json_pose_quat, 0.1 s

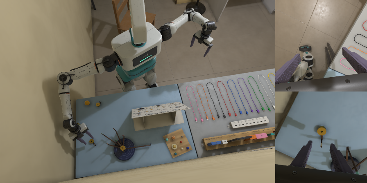R 338 -660 98, 36 5 -93, -12 99 1, 55. L 239 460 266, 0 0 -100, 99 17 0, 128. Base. Camera 728 -380 1395, -37 18 -91, 54 84 -5
{"right": {"position": [0.338, -0.660, 0.098], "rotation": [0.184, -0.057, 0.981, 0.014], "gripper": 0.055}, "left": {"position": [0.239, 0.460, 0.266], "rotation": [0.001, 0.644, 0.765, -0.001], "gripper": 0.128}, "base": [0.000, 0.000, 0.000]}

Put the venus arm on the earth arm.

{"right": {"position": [0.337, -0.663, 0.066], "rotation": [0.198, -0.049, 0.979, 0.010]}, "left": {"position": [0.240, 0.460, 0.267], "rotation": [0.000, 0.644, 0.765, -0.001]}}
